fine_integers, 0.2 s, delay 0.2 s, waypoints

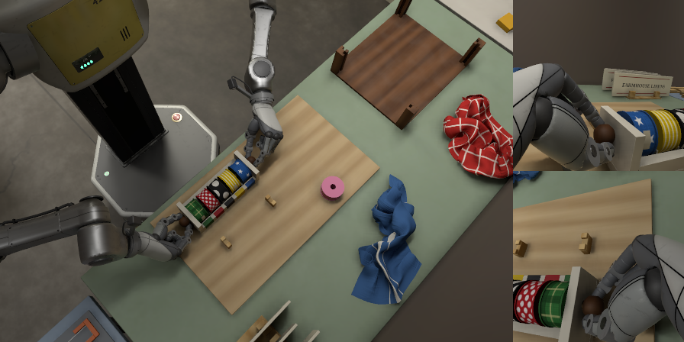R 497 -124 52, -29 76 -58, 89 -1 -46, 10, tips 15 32 134, 17 67 135, 7 48 68, -12 47 60. L 492 123 57, 27 -77 -58, -90 1 -43, 9, tips 16 -33 134, 16 -69 135, 7 -48 68, -11 -47 60. Base. Camera 798 -164 1093, -25 24 -94, 69 72 0
49685,-12368,5249,-17310,-13665,-3432,976,1548,3160,13366,1686,6681,13508,685,4830,6794,-1153,4697,6004,49177,12278,5710,16004,-19872,12391,949,1567,-3277,13369,1632,-6856,13539,708,-4836,6788,-1077,-4682,6021,0,0,0

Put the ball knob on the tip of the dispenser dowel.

49709,-12250,5165,-17231,-12476,-1906,0,1648,5455,12664,2056,4614,12778,675,4812,6792,-1156,4703,6005,49149,12123,5643,15512,-20753,14200,0,1721,-5423,12619,2043,-4690,12809,704,-4839,6783,-1076,-4689,6024,-72,1,-1
